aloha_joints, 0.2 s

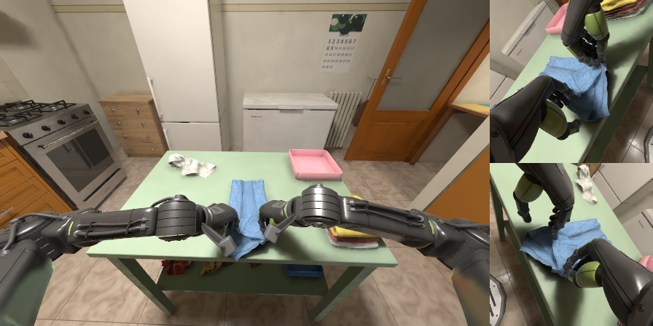R joints 69 42 -72 131 55 -79 51, 383 -63 860, -6 0 -100, 82 57 -5, 0, tips 17 44 124, 24 56 125, 3 50 125, -12 46 121, -28 49 109. L joints 69 43 -75 136 46 -80 59, 377 61 856, 2 -2 -100, -86 51 -3, 38, tips 12 -20 123, 25 -74 128, 3 -72 126, -13 -72 121, -28 -74 109. Torso joints 324. Base. Camera 110 2 1309, 81 2 -58, 2 -100 0
[1.196, 0.745, -1.315, 2.373, 0.803, -1.401, 1.032, 0.40, 0.012, -0.020, 0.123, 0.025, -0.074, 0.128, 0.003, -0.072, 0.126, -0.013, -0.072, 0.121, -0.028, -0.074, 0.109, 1.204, 0.740, -1.256, 2.290, 0.965, -1.381, 0.889, 0.00, 0.017, 0.044, 0.124, 0.024, 0.056, 0.125, 0.003, 0.050, 0.125, -0.012, 0.046, 0.121, -0.028, 0.049, 0.109, 0.324, 0.000, 0.000, 0.000]

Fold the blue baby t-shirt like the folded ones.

[1.174, 0.736, -1.331, 2.401, 0.731, -1.425, 1.082, 0.38, 0.014, -0.021, 0.124, 0.023, -0.073, 0.126, 0.004, -0.072, 0.126, -0.013, -0.072, 0.122, -0.028, -0.075, 0.109, 1.204, 0.740, -1.256, 2.290, 0.965, -1.381, 0.888, 0.00, 0.020, 0.083, 0.100, 0.019, 0.034, 0.115, 0.005, 0.039, 0.118, -0.012, 0.046, 0.121, -0.027, 0.050, 0.109, 0.324, 0.000, 0.000, 0.000]
